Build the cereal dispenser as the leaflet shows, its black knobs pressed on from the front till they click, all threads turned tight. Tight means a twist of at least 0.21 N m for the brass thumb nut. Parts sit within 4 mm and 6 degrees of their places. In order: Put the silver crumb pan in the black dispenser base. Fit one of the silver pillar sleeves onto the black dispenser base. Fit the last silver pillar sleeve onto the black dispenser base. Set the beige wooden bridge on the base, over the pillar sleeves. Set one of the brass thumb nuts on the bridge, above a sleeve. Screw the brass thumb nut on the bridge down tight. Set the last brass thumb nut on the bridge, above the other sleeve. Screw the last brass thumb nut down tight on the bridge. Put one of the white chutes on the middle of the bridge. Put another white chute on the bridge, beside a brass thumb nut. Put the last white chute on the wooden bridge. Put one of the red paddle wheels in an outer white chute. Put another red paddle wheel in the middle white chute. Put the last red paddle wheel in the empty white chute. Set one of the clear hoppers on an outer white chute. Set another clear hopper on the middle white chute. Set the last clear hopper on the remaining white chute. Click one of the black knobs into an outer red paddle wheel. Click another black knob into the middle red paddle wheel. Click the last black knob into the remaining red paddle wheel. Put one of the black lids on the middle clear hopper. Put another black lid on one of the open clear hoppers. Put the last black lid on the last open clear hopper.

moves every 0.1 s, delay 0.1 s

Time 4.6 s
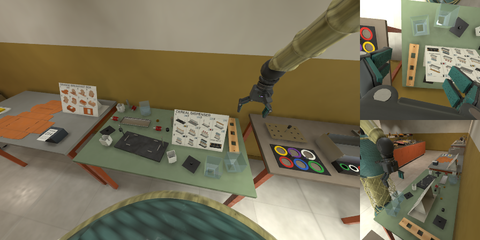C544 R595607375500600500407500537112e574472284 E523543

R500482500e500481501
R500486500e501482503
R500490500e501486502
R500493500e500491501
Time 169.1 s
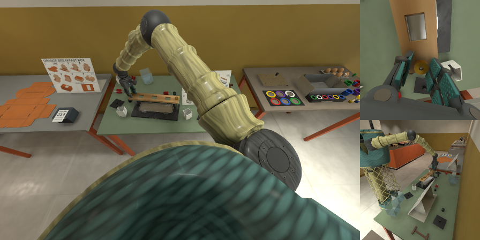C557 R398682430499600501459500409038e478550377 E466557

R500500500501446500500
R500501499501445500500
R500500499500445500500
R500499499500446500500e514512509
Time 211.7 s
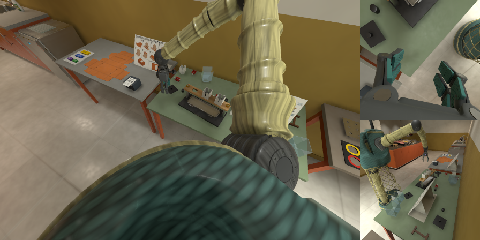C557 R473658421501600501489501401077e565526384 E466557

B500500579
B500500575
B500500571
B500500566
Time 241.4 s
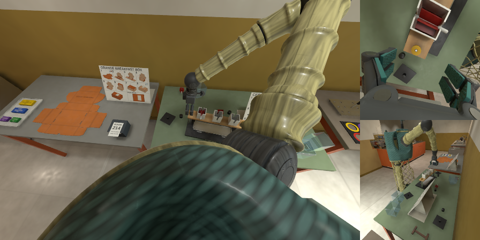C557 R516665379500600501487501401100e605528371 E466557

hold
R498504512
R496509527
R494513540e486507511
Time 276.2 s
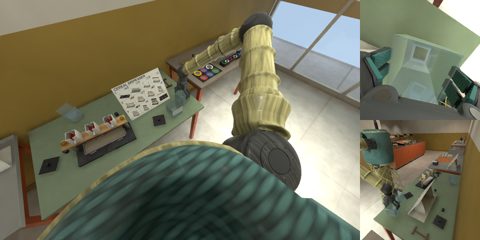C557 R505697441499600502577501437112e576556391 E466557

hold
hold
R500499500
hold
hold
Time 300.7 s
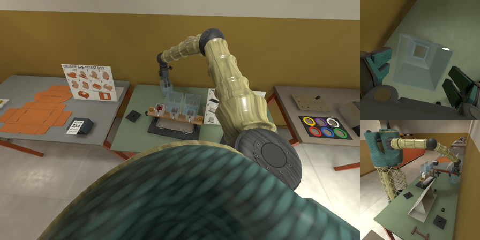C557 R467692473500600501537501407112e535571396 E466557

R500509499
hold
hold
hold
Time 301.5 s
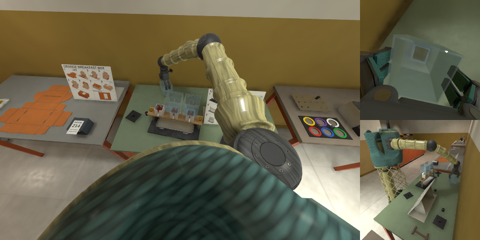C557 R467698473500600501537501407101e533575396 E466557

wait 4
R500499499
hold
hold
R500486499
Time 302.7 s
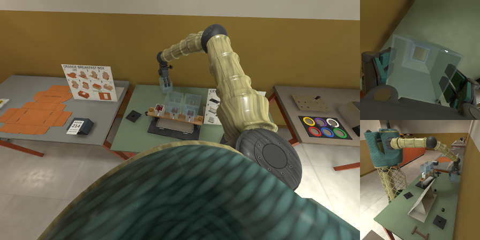C557 R467685470500600502535501406100e537567396 E466557

R498458469499507499500
R498462464499508499500
R497464461499509500500
R497468458499509500500
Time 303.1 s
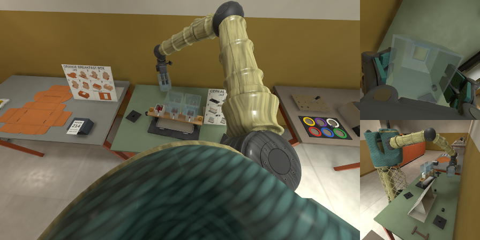C557 R466668457500600502523502403100e546549394 E466557

R498469456499509500500e517469491
R498472455499510500500e516471490
R498474454499510500500e512472490
R497475453499510499500e509472489
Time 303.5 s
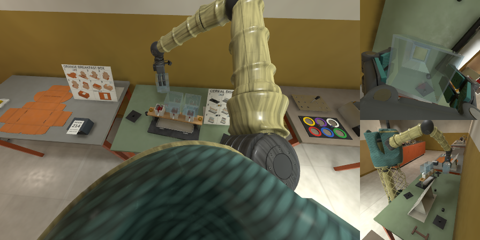C557 R465655438500600502509502400100e553534389 E466557

R497476453499510499500e507473489
R496477452499509500500e506474488
R496478452499509500500e505474488
R497480452499509500500e503476488
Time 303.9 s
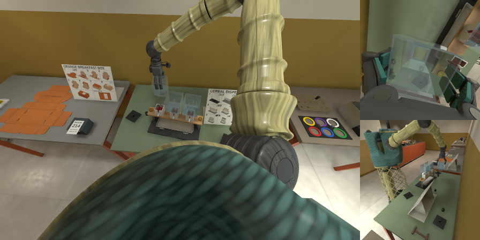C557 R464645417500600502495502400100e558521384 E466557

R497482451500508500500e502476488
R497485451500507499500e499479489
R497489453499506499500
R497497462499505500500
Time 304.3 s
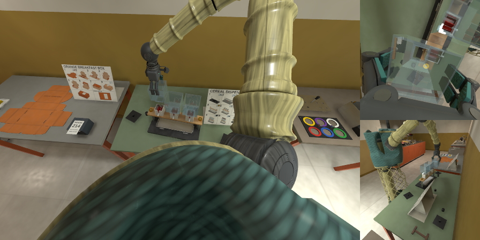C557 R462638396500600502483502402100e558511379 E466557

R498505472499504500500
R499509483
R499511491
hold
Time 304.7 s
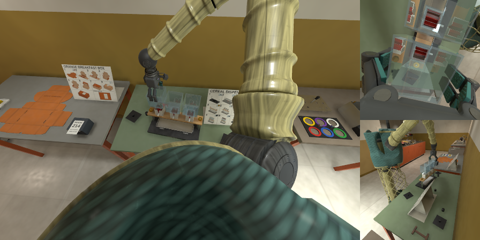C557 R462640386500600501478501402100e555506377 E466557

R499501499
hold
hold
R499500499
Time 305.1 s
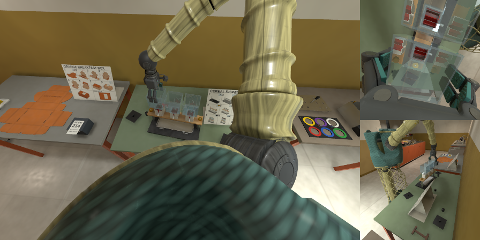C557 R461641385500600501479501402100e554507377 E466557

R499501499
R499503499
R499504500
R499504500
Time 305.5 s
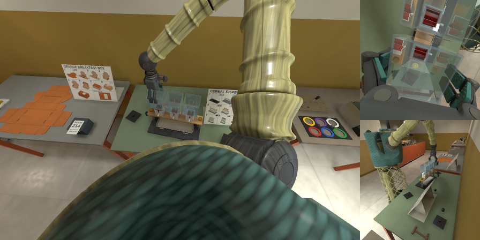C557 R461643385500600501479501402100e553507378 E466557

R499503500e501504502
R500503499
R500503499
R500502500
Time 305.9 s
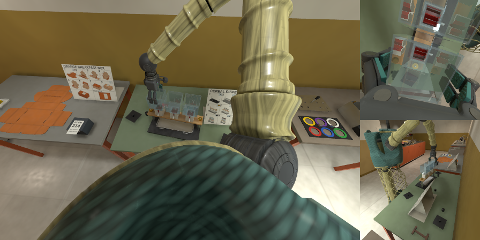C557 R461644385500600501478501402100e552509378 E466557

R499502500
R500502499
R500501499
hold
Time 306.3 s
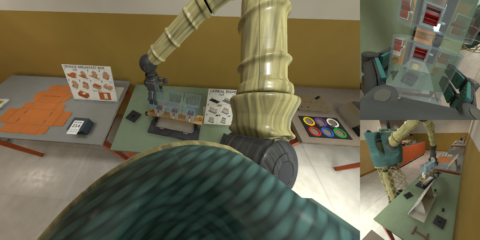C557 R461645385500600501479501402100e552509379 E466557

R500500500
hold
R500500500500500500512
hold
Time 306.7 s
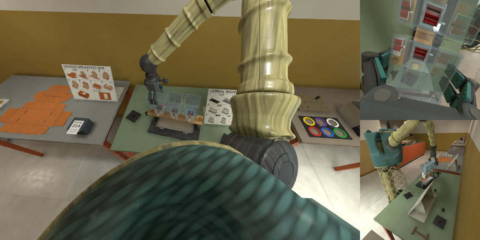C557 R461645385500600501479501402100e552509379 E466557

hold
hold
hold
hold
hold
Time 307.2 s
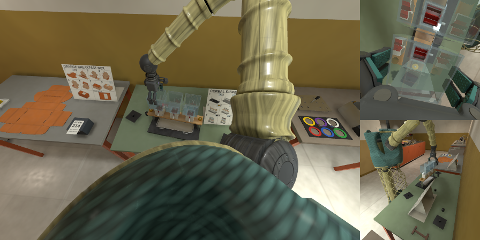C557 R461646385500600501479501402112e552509379 E466557

R500491499
R499482499
R499474499e511490493
R500471499e513490493
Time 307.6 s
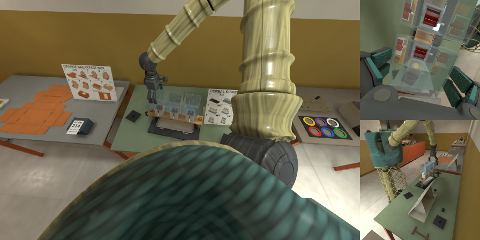C557 R461642385500600501479501402112e554507377 E466557

R500471500e512490492
R500476500e510492493
R499486500
hold
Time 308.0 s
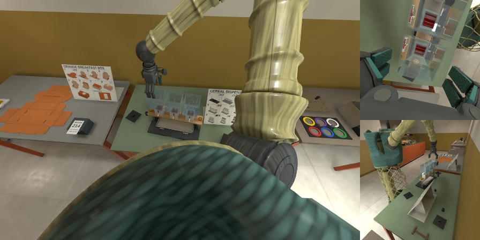C557 R461630385500600501479501402112e559503374 E466557

hold
hold
R500500499 B500500501
B500500510
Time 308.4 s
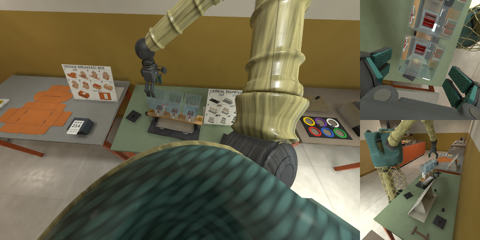C557 R461629385500600501479501402112e560503374 E466557

B501500527
R497500500 B501500544
B500500554
R497500499 B499500559
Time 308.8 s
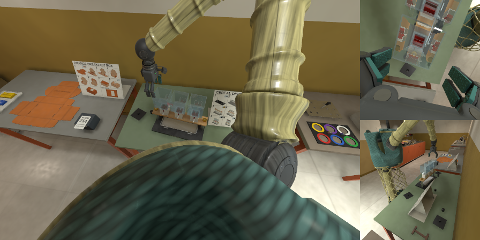C557 R461629385500600501479501402112e559503374 E466557

B499500556
B500500546
B500500529
R501500501
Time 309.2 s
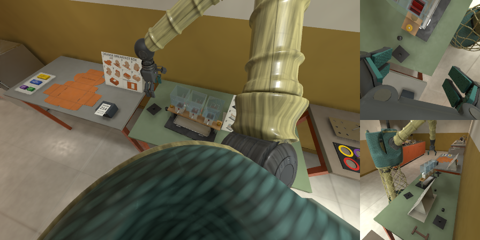C557 R461629385500600501479501402112e559502374 E466557

R504499500
hold
hold
hold
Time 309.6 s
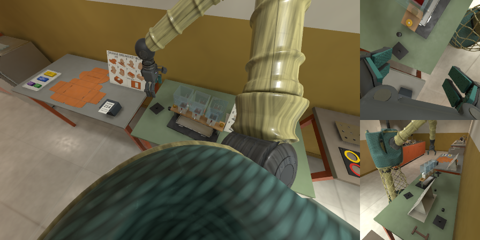C557 R461629385500600501479501402112e559503374 E466557

hold
hold
R504510509500498501500
R507522519500496502500
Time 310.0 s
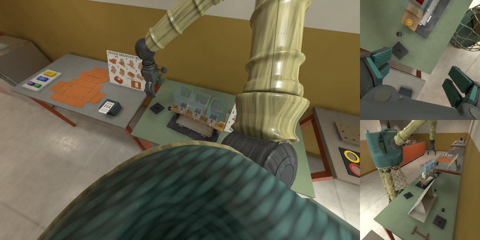C557 R461629385500600501479501402112e559502374 E466557

R509533529501491504500e512527514
R512541535501486506500e517536517
R514548536501482507500e521544519
R513551536500479509500e523550518
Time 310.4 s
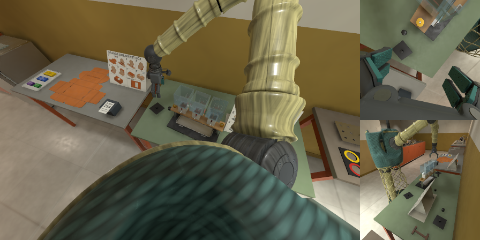C557 R465642397495600501492500400112e564513380 E466557

R511553534499478510500e523553516
R510555531499477510500e521556515
R508555527499478510500e517556513
R507554523498480509500e511557511
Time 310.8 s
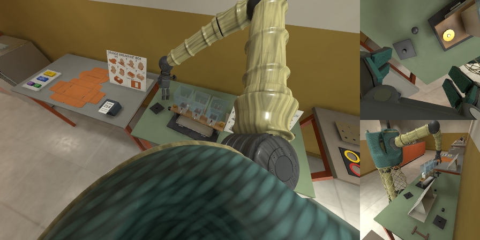C557 R470666412482598495525500403112e573537387 E466557

R506555518498481508500e504553509
R505557514498483507460e490542509
R503552509498487506460e483532508
R501544505499491504460e486530506
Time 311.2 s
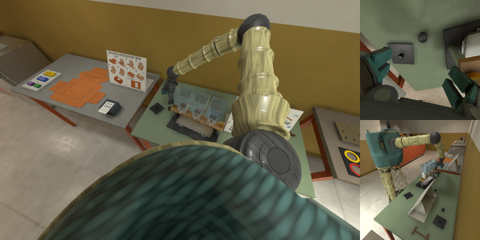C557 R473690421474595485552500414110e573559392 E466557

R500527502500496502464
R501510500
hold
hold
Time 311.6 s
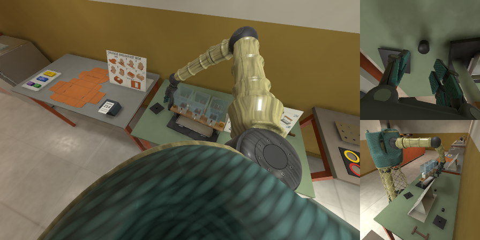C557 R474703422472594481559501419056e569568393 E466557

hold
hold
hold
hold
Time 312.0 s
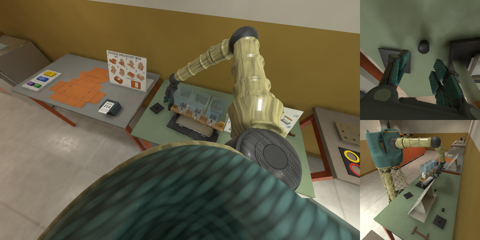C557 R474703422472594481559501419056e570567393 E466557

hold
hold
R498499499
hold
hold
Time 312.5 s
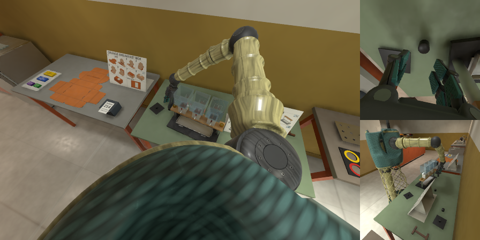C557 R474703422472594481558501419056e569567393 E466557

R504513502
R509526504
R508530503
R504527502
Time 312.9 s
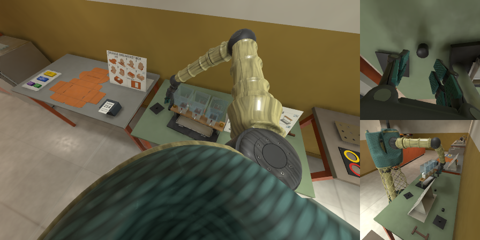C557 R476709423472594481559501419056e569571394 E466557

R501522500
R500515499
R500507500
hold
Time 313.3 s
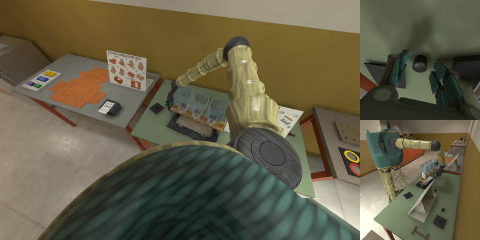C557 R477719424472594481559501419056e566577394 E466557

hold
R499499499500500500460
R499499499500500500460
R500500500500500500460
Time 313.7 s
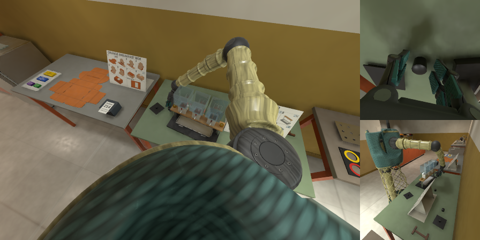C557 R477719424472594481559501419055e566578394 E466557

R500500500
hold
hold
hold
hold
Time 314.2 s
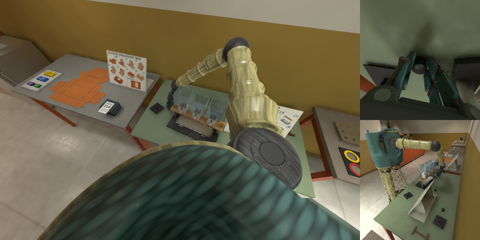C557 R477719424472594481559501419030e566578394 E466557

R500486499
R499471499e512483498
R499458499
R497453496
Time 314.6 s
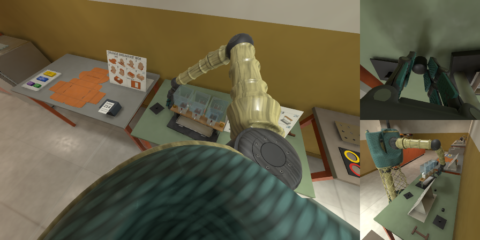C557 R477711423472594482558502419030e568574394 E466557

R489456486
R480464475
R473476466e487479501
R468486460e481484502
